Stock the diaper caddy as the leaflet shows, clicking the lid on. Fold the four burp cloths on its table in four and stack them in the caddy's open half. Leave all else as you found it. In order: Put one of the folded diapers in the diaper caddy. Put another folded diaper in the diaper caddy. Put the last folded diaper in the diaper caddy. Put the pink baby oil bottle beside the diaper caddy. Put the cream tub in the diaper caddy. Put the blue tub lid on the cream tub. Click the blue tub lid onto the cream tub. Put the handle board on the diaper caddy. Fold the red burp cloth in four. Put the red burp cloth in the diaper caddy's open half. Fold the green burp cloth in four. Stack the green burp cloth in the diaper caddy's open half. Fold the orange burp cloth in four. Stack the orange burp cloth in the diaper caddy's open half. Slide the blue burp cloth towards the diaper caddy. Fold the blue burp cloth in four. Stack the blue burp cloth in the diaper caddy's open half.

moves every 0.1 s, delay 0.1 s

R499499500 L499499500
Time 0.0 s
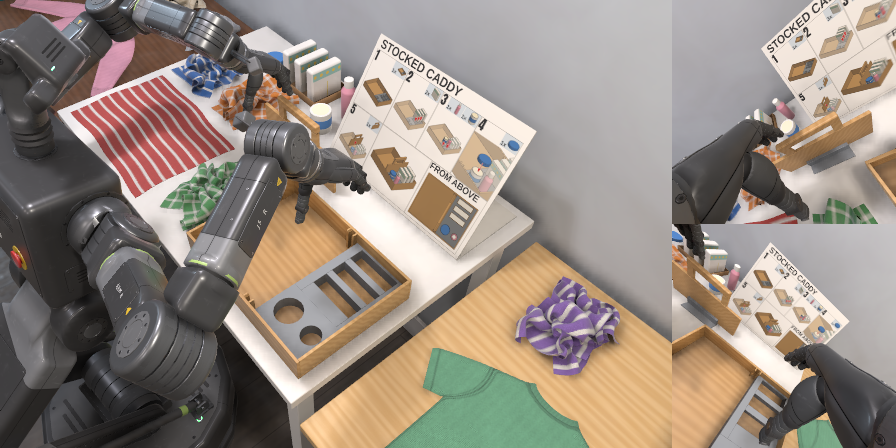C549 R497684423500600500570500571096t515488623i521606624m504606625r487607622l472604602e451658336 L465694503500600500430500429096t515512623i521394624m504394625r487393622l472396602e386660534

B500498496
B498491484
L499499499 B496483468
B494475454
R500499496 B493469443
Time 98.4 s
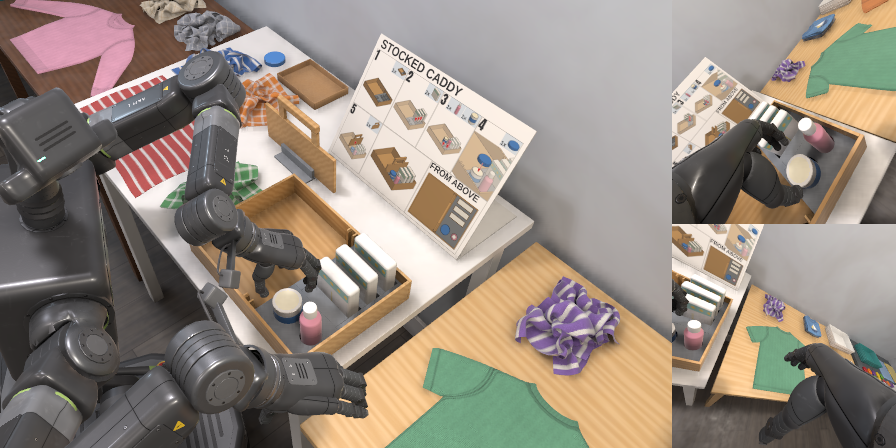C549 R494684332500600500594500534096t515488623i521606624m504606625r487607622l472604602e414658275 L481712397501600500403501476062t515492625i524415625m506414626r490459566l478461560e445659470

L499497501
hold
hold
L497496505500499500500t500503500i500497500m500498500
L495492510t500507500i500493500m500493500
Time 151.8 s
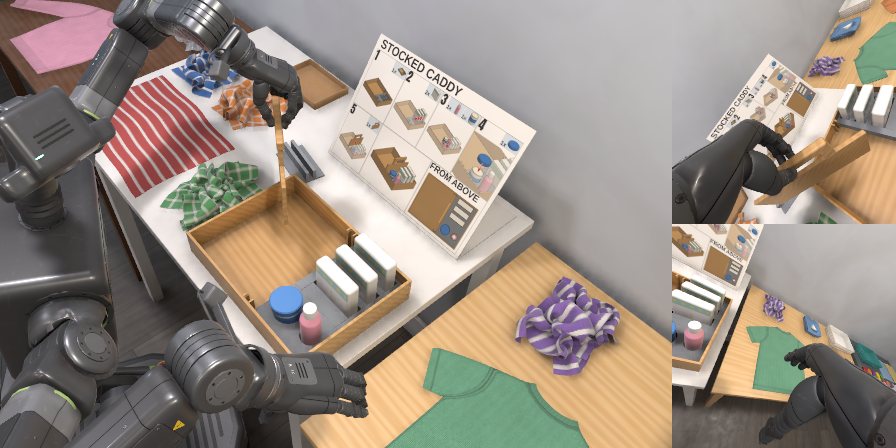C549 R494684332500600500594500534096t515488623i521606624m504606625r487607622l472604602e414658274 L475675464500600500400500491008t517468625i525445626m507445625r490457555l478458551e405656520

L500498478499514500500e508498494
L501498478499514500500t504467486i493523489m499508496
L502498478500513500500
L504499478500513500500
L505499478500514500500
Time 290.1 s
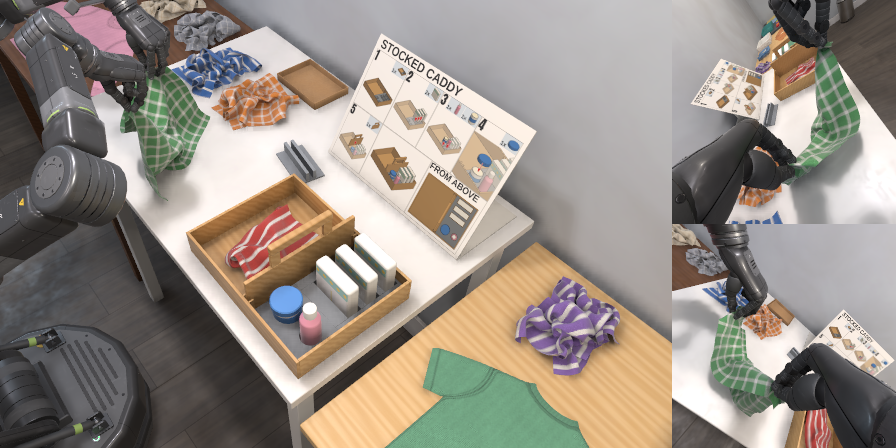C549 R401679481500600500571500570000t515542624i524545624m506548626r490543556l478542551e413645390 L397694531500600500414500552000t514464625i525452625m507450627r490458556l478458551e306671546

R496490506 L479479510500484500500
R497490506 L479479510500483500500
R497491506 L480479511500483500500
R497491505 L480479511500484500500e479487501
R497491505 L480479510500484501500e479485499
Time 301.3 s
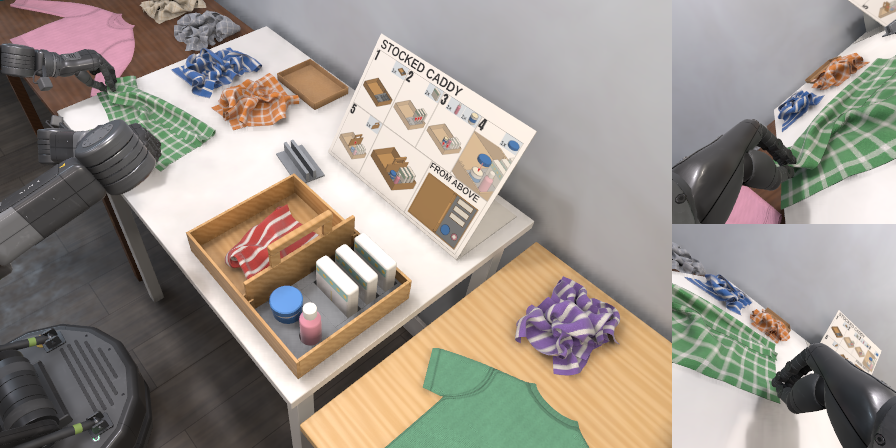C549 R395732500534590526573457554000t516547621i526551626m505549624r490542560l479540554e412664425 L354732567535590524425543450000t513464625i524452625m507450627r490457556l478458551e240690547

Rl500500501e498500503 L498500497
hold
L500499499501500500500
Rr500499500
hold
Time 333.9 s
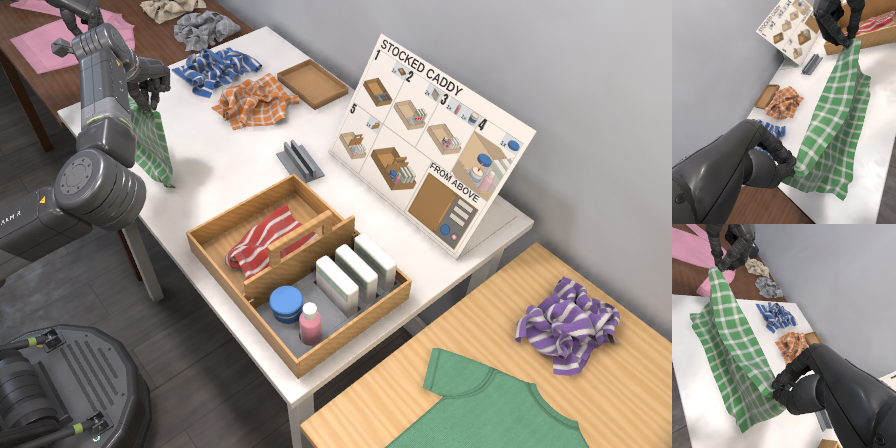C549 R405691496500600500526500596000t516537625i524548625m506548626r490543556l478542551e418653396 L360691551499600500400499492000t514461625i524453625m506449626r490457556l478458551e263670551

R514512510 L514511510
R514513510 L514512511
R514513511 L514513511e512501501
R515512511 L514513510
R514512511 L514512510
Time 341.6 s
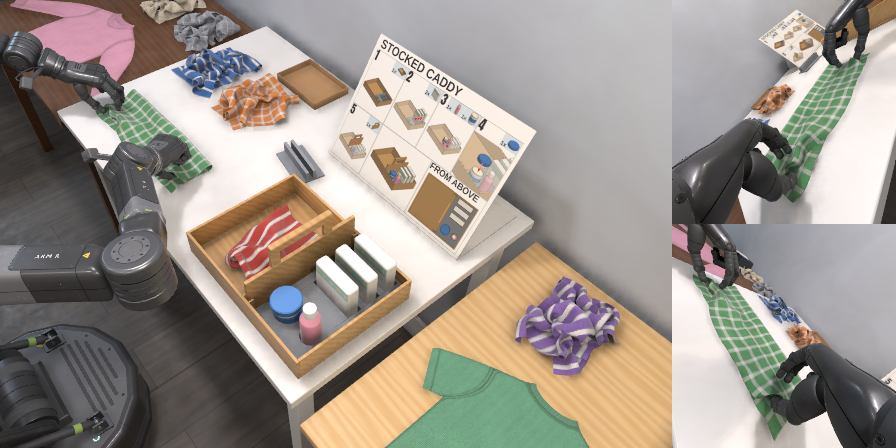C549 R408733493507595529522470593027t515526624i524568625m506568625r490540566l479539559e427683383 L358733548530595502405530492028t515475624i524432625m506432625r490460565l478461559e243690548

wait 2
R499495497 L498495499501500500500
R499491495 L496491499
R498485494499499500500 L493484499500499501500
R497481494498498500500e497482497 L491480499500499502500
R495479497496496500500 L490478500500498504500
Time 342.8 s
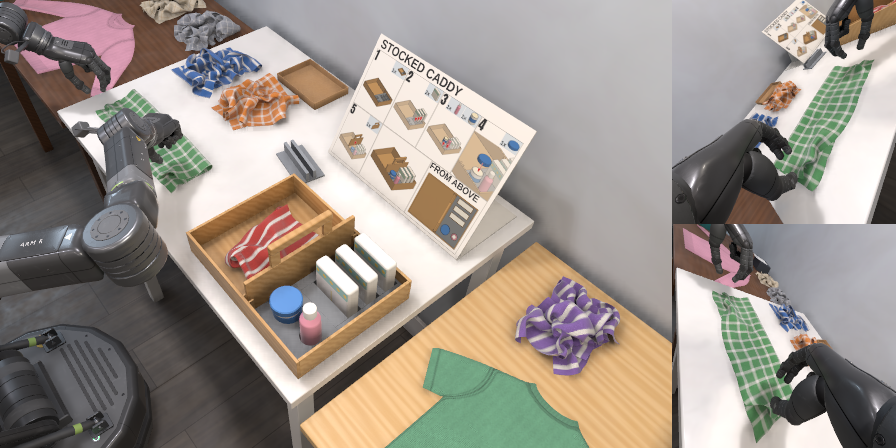C549 R405720493503598518510482598027t515526624i524568625m506568625r490540566l479539559e425669385 L352719550518598502403518487026t515474624i524433625m506432625r490460566l478461560e242686548

R495483503494493501500 L494481502500497506500
R496488502496495501500 L496487501500498504500
R498493501 L498492500
L500496499500500501500
R500499499500500500500
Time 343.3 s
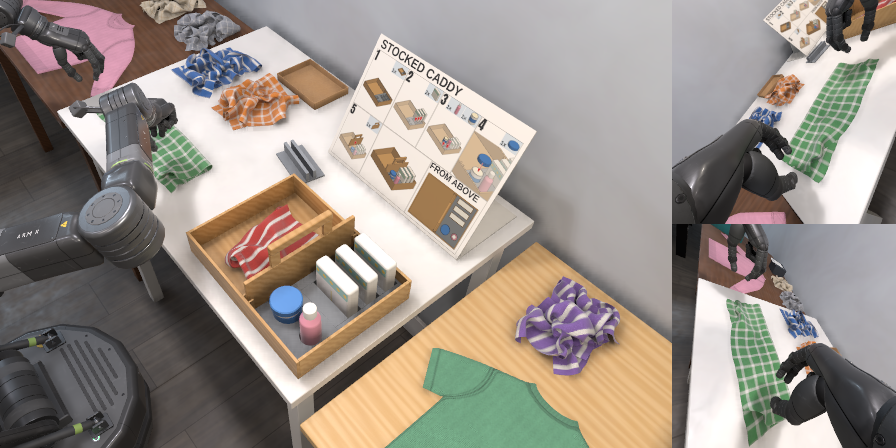C549 R403713495500600510501490599027t515526624i524568625m506568625r490540566l479539559e423665389 L349712551511599502402511483026t515474624i524433625m506432625r490460566l478461560e244684548

L500499499
hold
R499499500500499500500t500494500i500506500m500506500 Lt500506500i500494500m500495500
R497499503500497500500t500490500i500511500m500511500e499498505 L499498500t500511500i500489500m500489500
R495499507499495500500 L498496503500499501500
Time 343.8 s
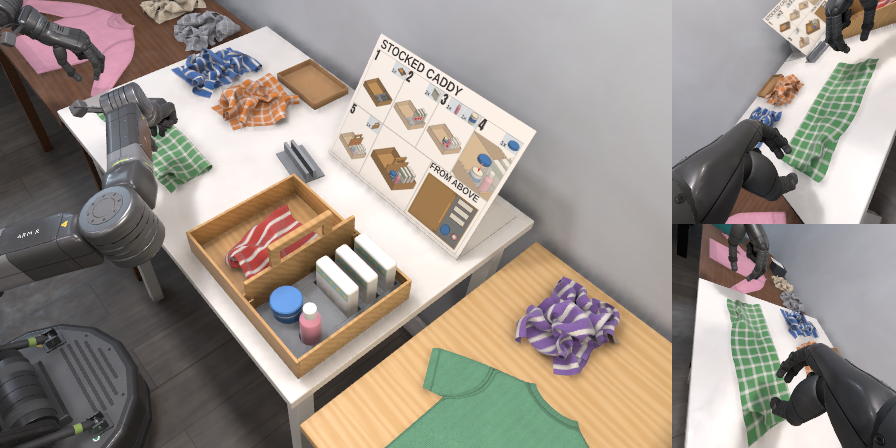C549 R403714495500600510500490600032t515523624i524570625m506571625r490540566l479539559e423665390 L349712551510599502402510483032t515476624i524430625m506430625r490460566l478461560e244684549

R494499512499492499500t500494500 L496494505500498502500m500494500
R492500517499489499500 L496493507500497502500
R490500521498486499500 L495492508499496502500
R488500524498484500500 L494491509499496502500
R487500526498483500500 L493490510500496502500
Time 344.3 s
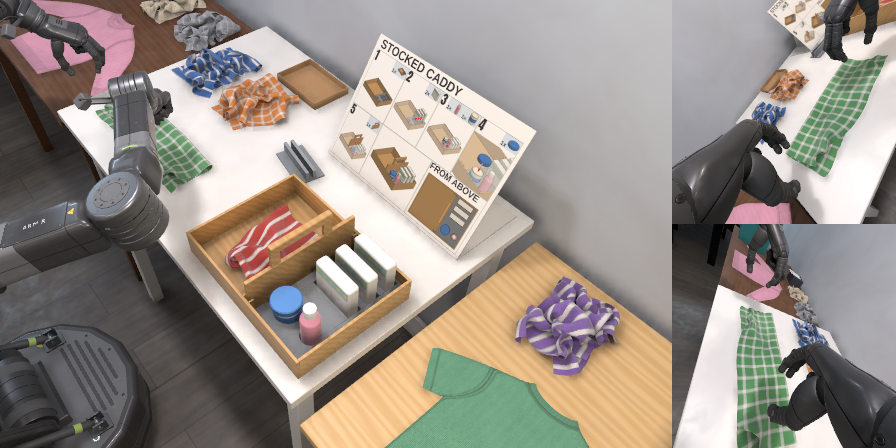C549 R399714503500600507482493598048t515515624i524578625m506579625r490540566l479539559e423667399 L347710555507600501403507478048t515485624i524422625m506422625r490460566l478461560e245683549

R487500526498483499500 L494490510500496503500
R488500525498483499500e491508536 L494490510499496503500e502492501
R488500525498483499500 L494490509499496502500e501493500
R488500525498483499500 L494489510500496502500
R488499523499484499500 L494491509500496502500
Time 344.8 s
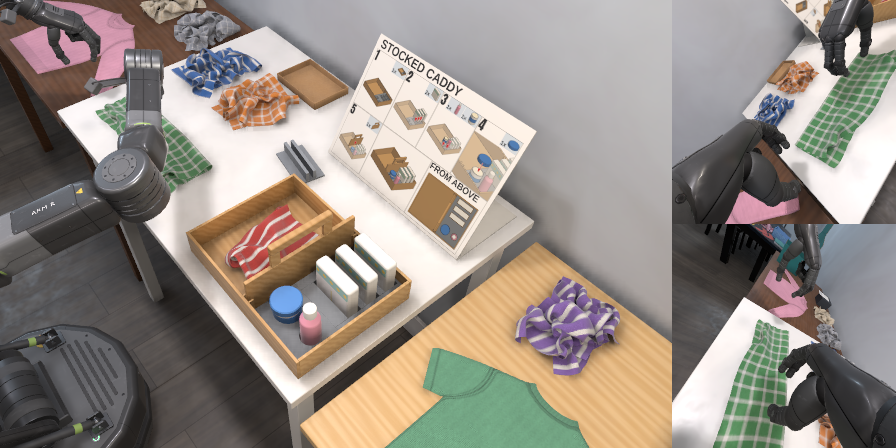C549 R392714517499600502453498588048t515515624i524578625m506579625r490540566l479539559e419672417 L344705561503600501404503471048t515485624i524422625m506422625r490460566l478461560e245681548

R489500519499486500500 L495492507500497502500
R492500514499490500500 L497494505500497502500
R495500509499493500500 L498495503
R497499505500496499500 L499496501500499501500
hold
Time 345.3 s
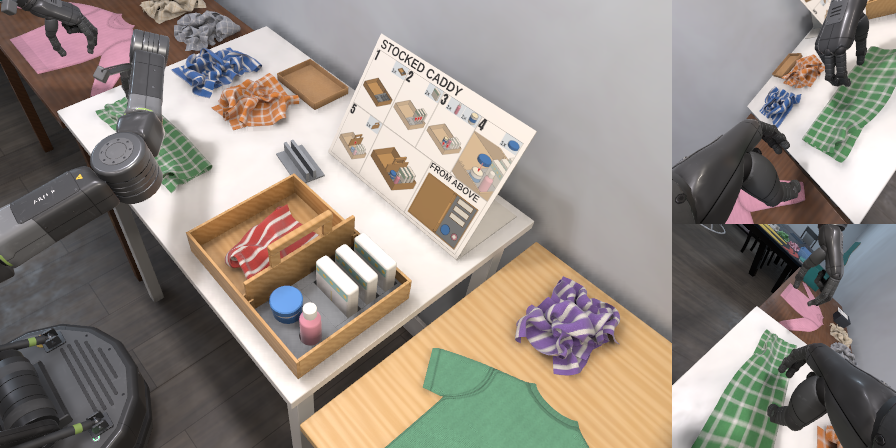C549 R388715526500600500437500577048t515515624i524578625m506579625r490540566l479539559e412676431 L342702564500600500406500467048t515485624i524422625m506422625r490460566l478461560e246680549

hold
hold
R501501499t500498500i500502500m500502500
R501505499
R501510499
R501514498
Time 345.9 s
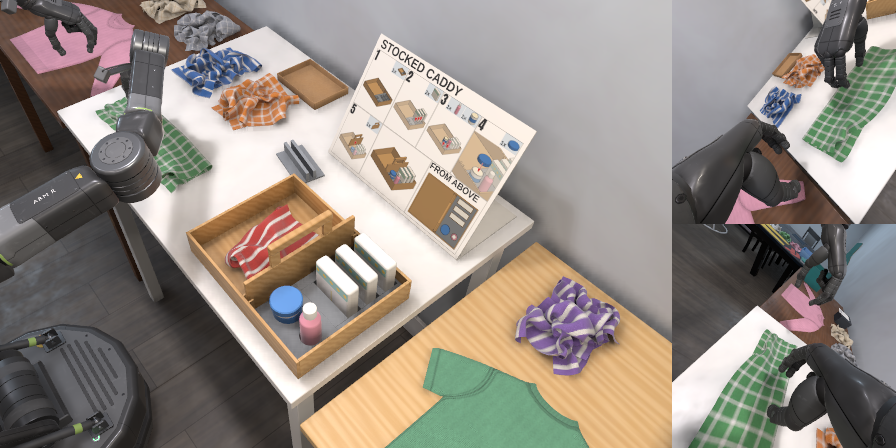C549 R388716526500600500436500577051t515514624i524580625m506580625r490540566l479539559e412676432 L342702564500600500406500467048t515485624i524422625m506422625r490460566l478461560e246679549

R502518498
R502522498e502510500
R502524498e502511500
R502522499e501511500
R502520499
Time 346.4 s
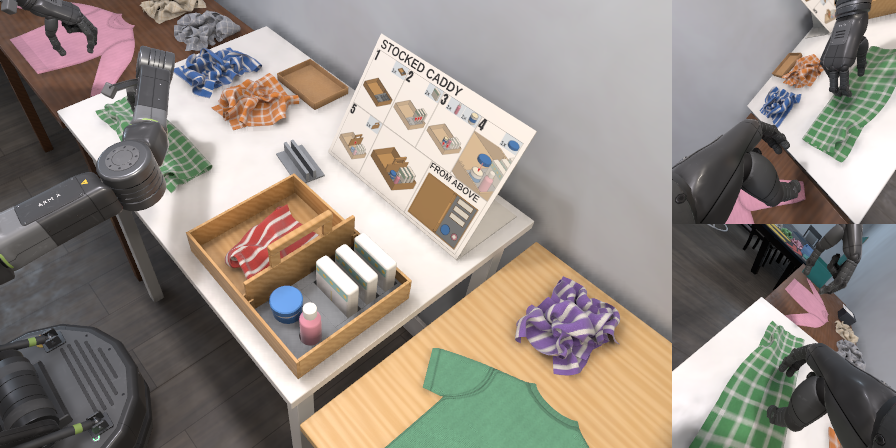C549 R389726526500600500436500577052t515513624i524580625m506581625r490540566l479539559e413681432 L342702564500600500406500467048t515485624i524422625m506422625r490460566l478461560e246680549

R501516499
R501513498
R500508498
hold
R500500499
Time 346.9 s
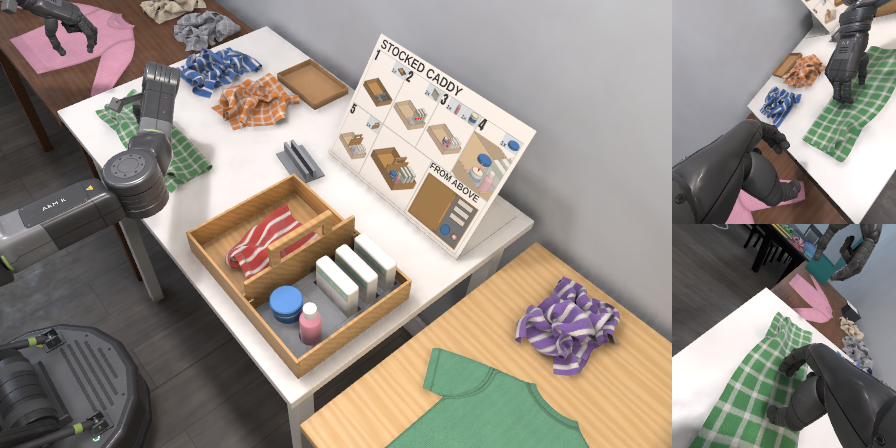C549 R390734526500600500436500577052t515513624i524580625m506581625r490540566l479539559e414686432 L342702564500600500406500467048t515485624i524422625m506422625r490460566l478461560e246679549

hold
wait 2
R499499498
R499500498
R500501498
R500502498
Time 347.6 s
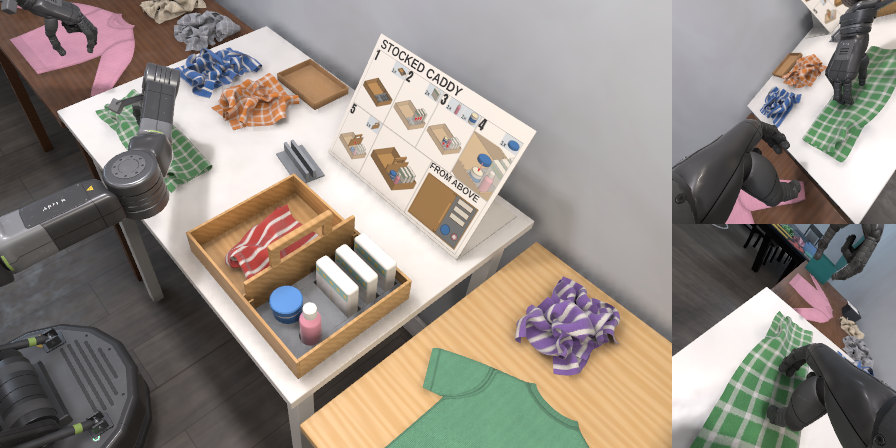C549 R390735526500600500436500577052t515513624i524580625m506581625r490540566l479539559e414686432 L342702564500600500406500467048t515485624i524422625m506422625r490460566l478461560e246679549

R500502498
R499502499
R499502499
hold
R500500498
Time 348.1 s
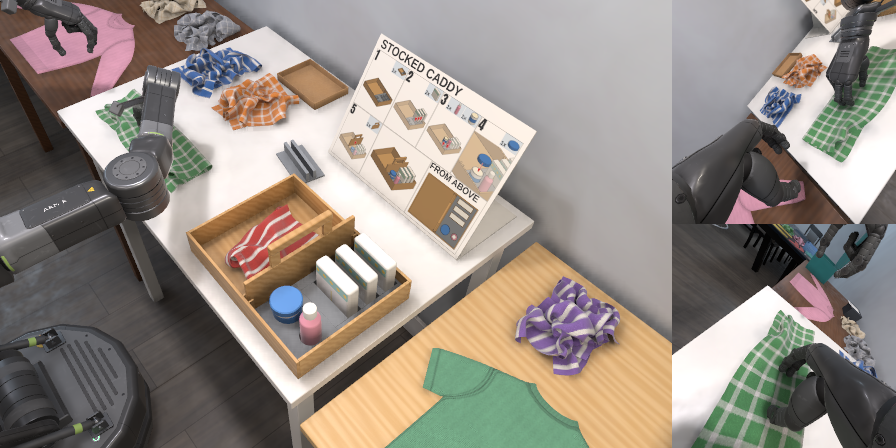C549 R389736526500600500436500577052t515513624i524580625m506580625r490540566l479539559e414687432 L342702564500600500406500467048t515485624i524422625m506422625r490460566l478461560e246679549

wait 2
Rt500503500i500497500m500498500
Rt500506500i500495500m500495500
hold
Rt500505500i500495500m500495500
Rt500504500i500495500m500495500
Rt500504500i500495500
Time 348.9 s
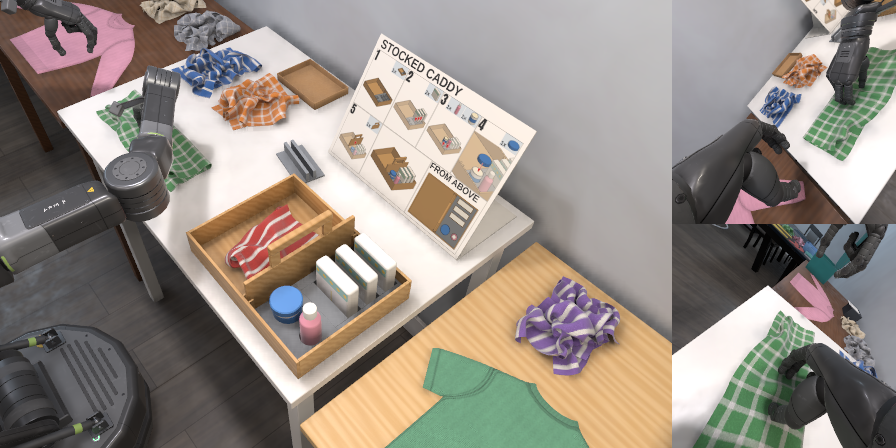C549 R389736526500600500436500577043t515518624i524576625m506576625r490540566l479539559e414687432 L342702564500600500406500467048t515485624i524422625m506422625r490460566l478461560e246679549

Rt500504500i500495500m500495500
Rt500504500i500495500m500496500
Rt500505500i500495500m500496500
Rt500505500i500495500m500495500
Rt500505500i500495500
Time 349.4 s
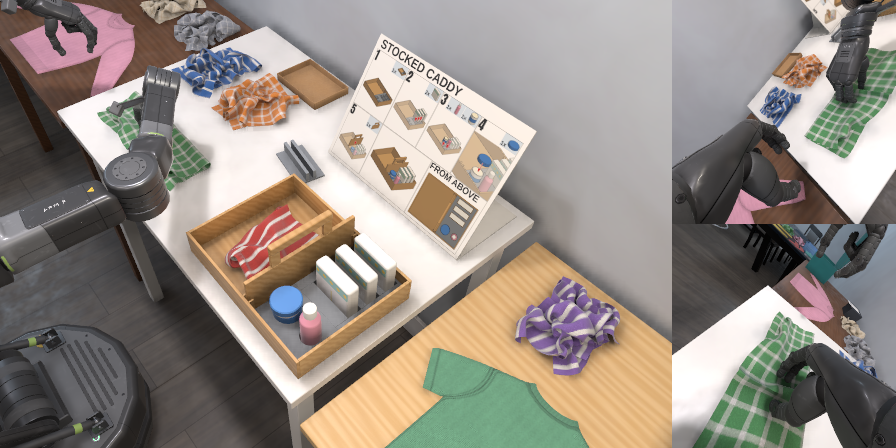C549 R389736526500600500436500577032t515522625i524568625m506569625r490540566l479539559e414687432 L342702564500600500406500467048t515485624i524422625m506422625r490460566l478461560e246679549

Rt500505500i500495500m500495500
Rt500506500i500495500m500495500
Rt500506500i500494500m500495500
Rt500506500i500494500m500495500
Rt500506500i500494500m500495500
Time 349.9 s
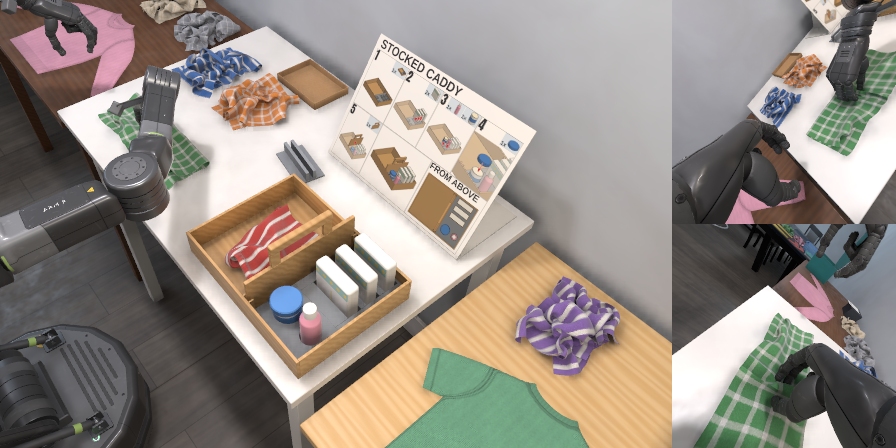C549 R389736526500600500437500577018t515528625i524561626m506562625r490540566l479539559e414687432 L342702564500600500406500467048t515485624i524422625m506422625r490460566l478461560e246679549

Rt500507499i500494499m500495500
Rt500507499i500493499m500495500
Rt500507500i500494500m500495500
Rt500505500i500495500m500495500
Rt500506500i499494499m500495500
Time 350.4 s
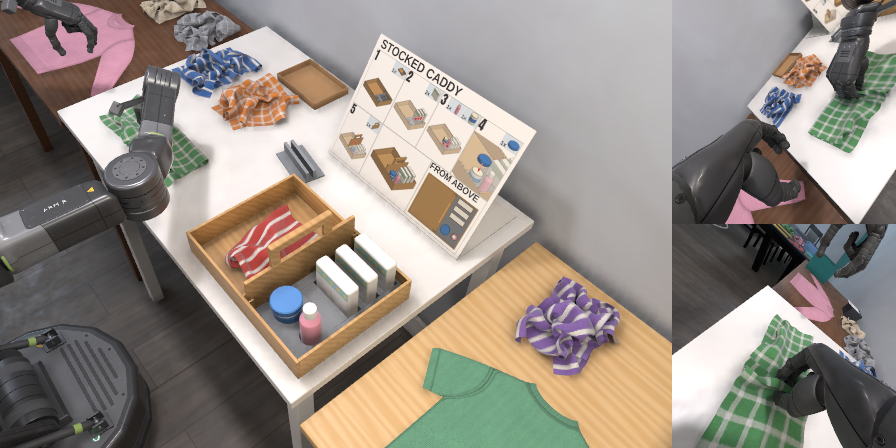C549 R390736526500600500437500577004t515535625i524553626m506555625r490540566l479539559e414687432 L342702564500600500406500467048t515485624i524422625m506422625r490460566l478461560e246679549

Rt500504499m500494500
Rm500494499
Rt502520494i497491497m499492496r500500499l500500499
Rt504534486i495486494m498487492r500500497l500500498
Rt506544477i493481490m498482487l501500497
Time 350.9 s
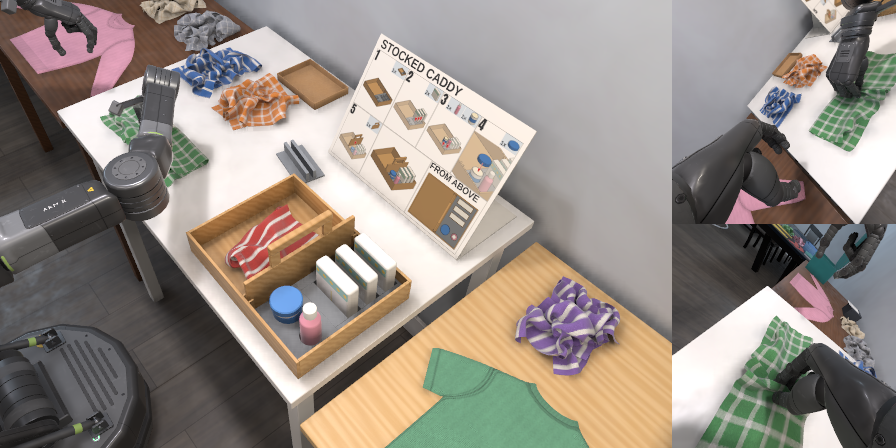C549 R389736526500600500436500577001t514534626i524550626m506551626r490540566l479539559e414687432 L342702564500600500406500467048t515485624i524422625m506422625r490460566l478461560e246679549

Ri495480490m497481488r500500497
Ri497479489r500500497l501501497
Ri494480490
Rr500500497l500500498
Rr500500497l500500498
